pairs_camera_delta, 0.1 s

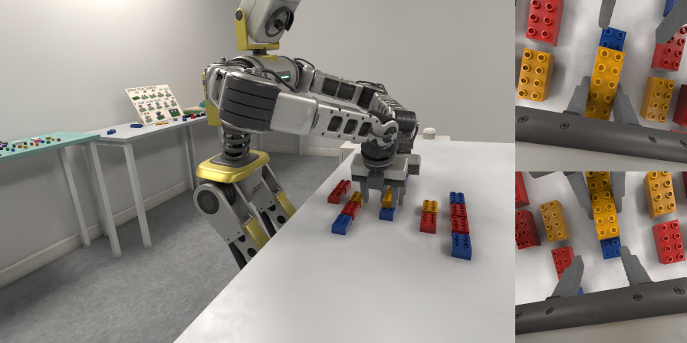R 295 67 756, 27 73 62, 86 11 -50, 54. L 352 74 821, -14 99 -6, -86 -10 49, 31. Base. Camera 373, -7 -95 -31

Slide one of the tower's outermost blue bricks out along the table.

R: position x=+20 y=+7 z=+3 rotation rx=+0.2 ry=+0.2 rz=-0.5 | L: position x=+0 y=+0 z=+0 grip=-31 | base forward=+0 left=+0 turn_left=+0.0
